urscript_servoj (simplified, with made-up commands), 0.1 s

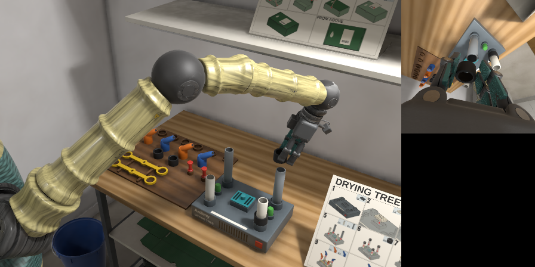R joints 141 28 -16 68 3 -81 40, 763 -610 283, -11 31 -95, -94 -35 0, 44. Torso joints 594. Camera -210 -933 988, 70 47 -54, 56 -83 0
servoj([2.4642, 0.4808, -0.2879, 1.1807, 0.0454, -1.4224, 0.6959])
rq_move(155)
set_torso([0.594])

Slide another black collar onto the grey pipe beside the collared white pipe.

servoj([2.4530, 0.4949, -0.2947, 1.1842, 0.0378, -1.4056, 0.6802])
rq_move(177)
